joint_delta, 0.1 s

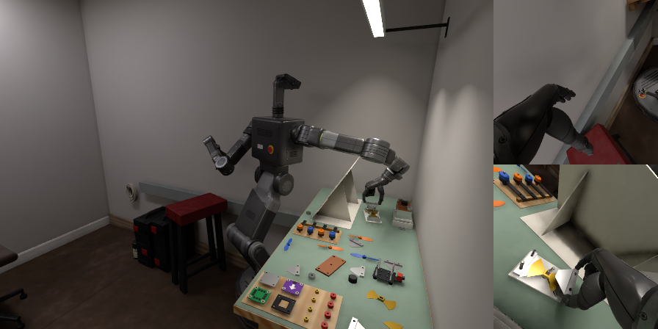R joints 69 81 -92 90 118 -88 -125, 276 -442 923, 0 0 -100, -63 78 0, 37, tips 15 11 125, 15 82 125, 6 44 66, -10 42 59, -21 41 54. L joints -47 -3 102 115 89 -103 -68, -100 491 954, 0 0 -100, -100 0 0, 96, tips 15 12 123, 21 -106 124, 4 -106 125, -13 -107 122, -28 -104 102. Torso joints 380. Base. Camera -978 -1172 1463, 52 81 -25, 84 -54 0

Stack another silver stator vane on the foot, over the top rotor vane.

R494496498494499507495485t501506499i501494500m500500501r500500500l500500500 B500500500
